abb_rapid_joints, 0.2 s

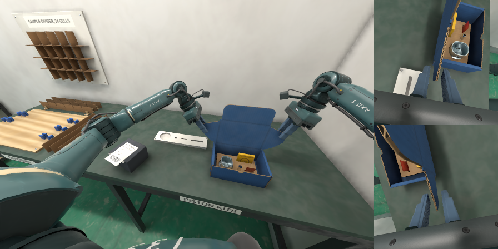R joints 87 22 -69 48 -91 100 -71, 608 -178 178, -6 25 -97, 99 14 -3, 23. L joints 69 36 -57 79 -85 81 -44, 560 123 153, 7 -58 -81, -99 -15 2, 22. Torso joints 402. Base. Head 22 36. Camera 111 32 496, 76 30 -58, 37 -93 0
T_ROB_R: MoveAbsJ [86.7,22.4,-68.5,48.2,-90.9,99.8,-71.3], vmax, fine, tool0;
T_ROB_R: g_MoveTo 22.7;
T_ROB_L: MoveAbsJ [69.1,35.8,-56.6,79.3,-85.2,81.1,-44.1], vmax, fine, tool0;
T_ROB_L: g_MoveTo 22.2;
Set_torso [402.1];
Set_base [0.0,0.0,0.0];
Set_head [21.8,35.5];

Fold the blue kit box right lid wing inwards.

T_ROB_R: g_MoveTo 0.0;
T_ROB_L: MoveAbsJ [69.0,36.0,-56.5,79.5,-85.2,81.1,-44.1], vmax, fine, tool0;
T_ROB_L: g_MoveTo 0.2;
